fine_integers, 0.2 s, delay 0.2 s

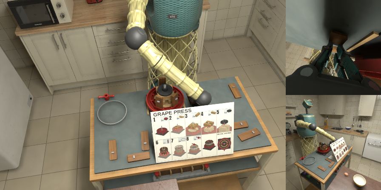R 582 144 915, -68 -19 -71, 27 -96 1, 15. Base. Camera 1598 35 2110, -64 -13 -76, -11 99 -8
58193,14392,91533,27843,3730,-11457,1481,0,0,0

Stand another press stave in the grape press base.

56134,17950,94447,28907,2610,-10260,705,3,0,4
